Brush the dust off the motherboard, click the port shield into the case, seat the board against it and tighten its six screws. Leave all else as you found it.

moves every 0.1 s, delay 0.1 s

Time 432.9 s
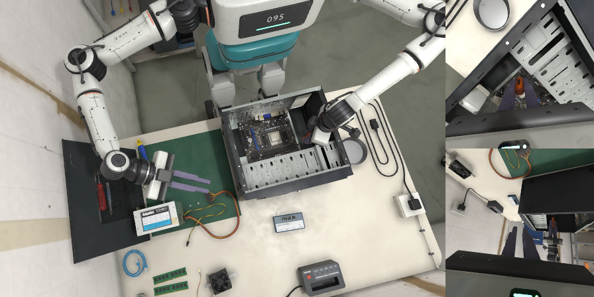C577 R488696270584553484518500598016e405660351 L579739320495600499446497416020e634635362

L501502500497558500500
L501502500497558500500
L500502500497557500500
L500502500497557500500e502505500
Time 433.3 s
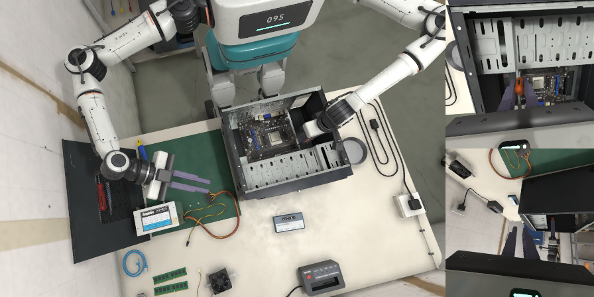C577 R488696270584553484518500598016e405660351 L579739320495600499401495488020e636639362

L500502500497558500500
L500502500497558500500
L500502500497558500500
L500502500497558500500e503505501
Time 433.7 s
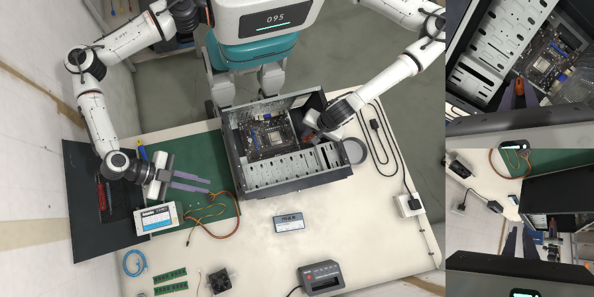C577 R488696270584553484518500598016e405660351 L579739320495600499428498569020e637641363

L500502500497557500500
L500502500497557500500
L500502500497558499500
L500502500497558499500e499503499
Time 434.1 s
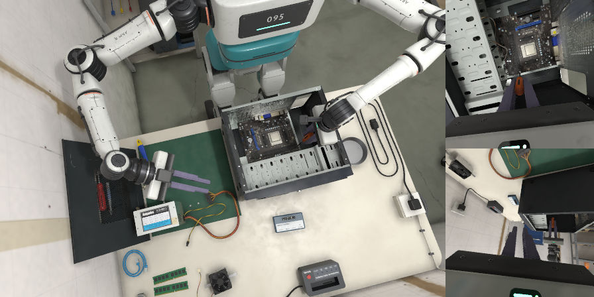C577 R488696270584553484518500598016e405659351 L579739319495600498506502600020e638643363

L500502500498558499500
L500502500498558499500
L500502500497558499500
L500502501497558499500
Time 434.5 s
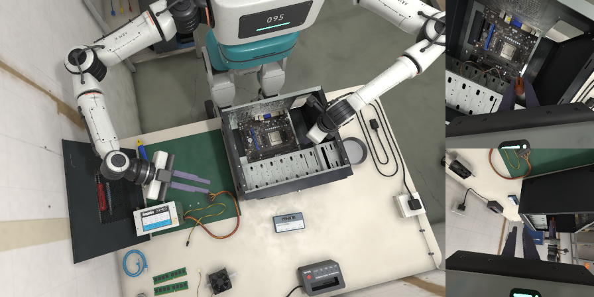C577 R488696270584553484518500598016e405660351 L579739319495600499581505558020e639645363

L500502501497557499500e499501499
L500502500497557499500
L500502500497558499500
L500502500498554499500
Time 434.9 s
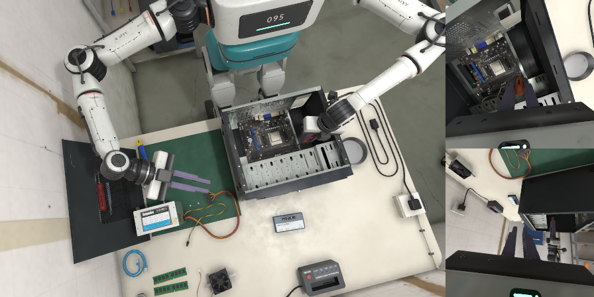C577 R488696270584553484518500598016e405660351 L579739319494600499597505475020e639646363

L500502500498533499500
L500502501499512499500
hold
hold
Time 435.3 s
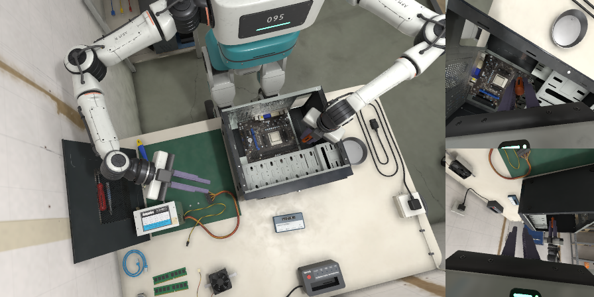C577 R488696270584553484518500598016e405660351 L579739319495600499578503438020e639647363

L501499500500498500500
L501497500501493500500
L500497500502474500500e499494500
L500499500502454500500
